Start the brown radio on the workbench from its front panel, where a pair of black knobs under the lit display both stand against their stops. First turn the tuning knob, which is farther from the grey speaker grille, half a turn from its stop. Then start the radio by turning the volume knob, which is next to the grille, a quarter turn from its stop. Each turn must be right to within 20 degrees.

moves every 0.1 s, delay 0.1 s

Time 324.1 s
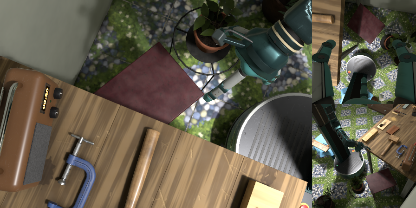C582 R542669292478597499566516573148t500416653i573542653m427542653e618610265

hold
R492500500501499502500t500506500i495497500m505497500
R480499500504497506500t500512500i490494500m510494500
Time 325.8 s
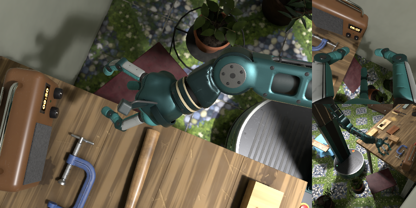C582 R481658279427562529537499593066t500451653i532519653m468519653e591600264

R490496493504499503500t500512500i493496500m510494500
Rt500513499i495497499m505497499
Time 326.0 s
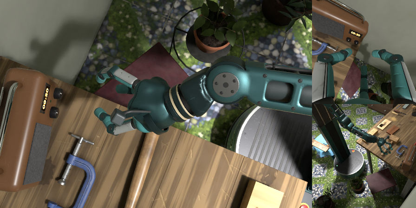C582 R477656277425558531536496593051t500459653i526515653m474515653e588598263

Rt500513499i496498499m503498499
R501500500500500500500t500503499i495497498m505497498
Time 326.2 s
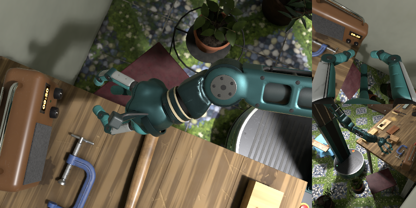C582 R477656277425558532536496593041t500467653i524514653m478513653e587598263

Rt500510496i483490493m516491493
Rt500503500i499500500m500500501
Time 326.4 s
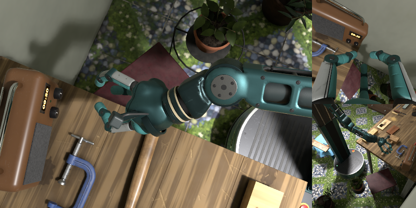C582 R477656277425557532536496593030t500471651i518511651m482510651e587598263

Rt500502501m496502502
R500500500t500500502
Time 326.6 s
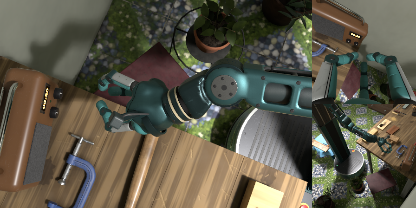C582 R477656277425557532536496593027t500475651i517510651m483510651e587598263

Rt500499501
R500499500t500502500
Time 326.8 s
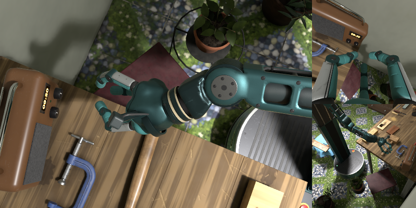C582 R477656277425557532536496593032t500474652i520512652m480512652e587598263

Re503506499
Rt500501500
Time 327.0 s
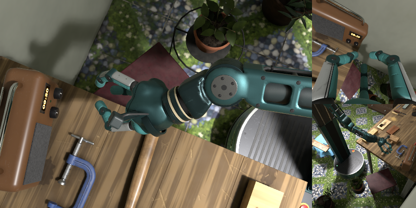C582 R477656277424557532536496593033t500475652i521512652m479512653e587598263

Re504511499
Re504511499
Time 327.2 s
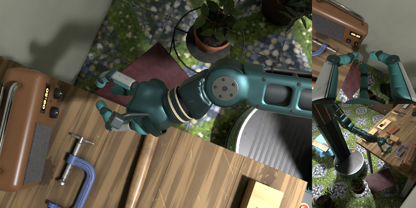C582 R477656276425558532536496593032t500476652i521512652m479512653e588600262

Re504514499
Re503512499
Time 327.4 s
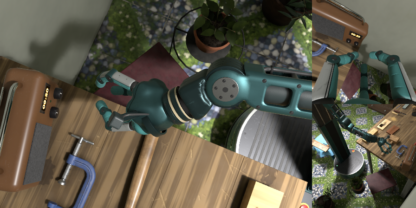C582 R477656276425558532536496593032t500476652i521512652m479512653e589602262

Re504514499
Re504515499
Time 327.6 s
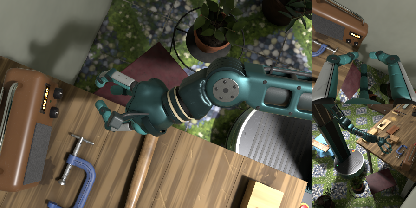C582 R477656277425558532536496593032t500476652i521512652m479512653e589605262

Re504516499
Re503516499
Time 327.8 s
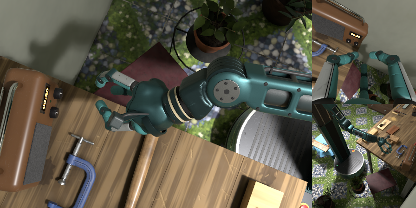C582 R477656277425558532536496593032t500476652i521512652m479512653e590608262

Re503517500
Re502519500
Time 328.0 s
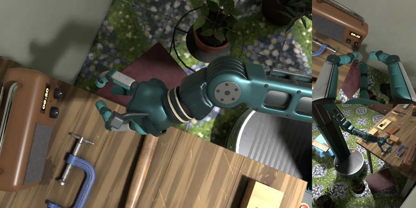C582 R477656277425558532536496593032t500476652i521512652m479512653e591611262

R500499500e502519500
Re501520500
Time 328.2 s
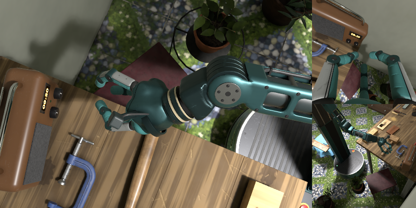C582 R477656277425558532536496593032t500476652i521512652m479512653e591615262

Re501520500
Re500521500
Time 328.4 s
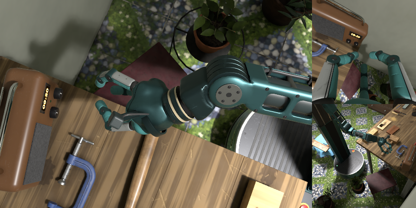C582 R477656277425558532536496593032t500476652i521512652m479512653e592619262

Re499521500
Re498521500
